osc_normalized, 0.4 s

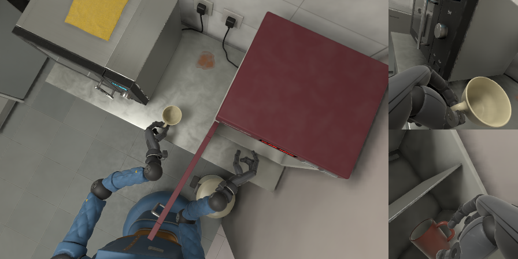R 614 -370 938, 93 3 -37, 4 -100 2, 20, tips 21 18 124, 26 74 124, 6 35 96, -12 37 101. L 700 -15 875, 69 -44 -58, -53 -85 0, 0, tips 19 -33 125, 23 -44 115, 6 -44 114, -13 -37 59. Camera 587 -163 1896, 11 1 -99, 12 -99 0

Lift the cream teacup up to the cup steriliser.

[0.000, 0.000, 0.000, 0.000, 0.000, 0.000, 0.57, 0.000, 0.000, 0.000, 0.000, 0.000, 0.000, 0.000, 0.000, 0.000, 0.000, 0.000, 0.000, 0.002, -0.002, 0.010, 0.000, 0.000, 0.000, 1.00, 0.011, -0.058, -0.012, -0.001, -0.002, 0.017, 0.000, 0.002, -0.018, 0.000, 0.000, 0.000]
